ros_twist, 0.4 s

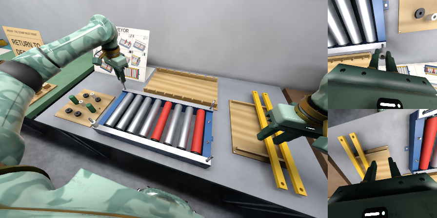R 401 -243 155, 1 0 -100, 0 100 0, 33. L 558 368 128, 0 1 -100, 34 94 1, 19. Base. Head 17 52. Camera 176 23 470, 59 18 -78, 30 -95 0

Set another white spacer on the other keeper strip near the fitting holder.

right_twist: {linear: {x: 0.000, y: 0.000, z: 0.000}, angular: {x: 0.00, y: 0.00, z: 0.00}}
right_gripper: {position: 0.033}
left_twist: {linear: {x: 0.000, y: -0.001, z: -0.061}, angular: {x: 0.00, y: 0.00, z: 0.00}}
left_gripper: {position: 0.000}
cmd_vel: {linear: {x: 0.000, y: 0.000}, angular: {z: 0.000}}
head: {pan: 0.00, tilt: 0.00}
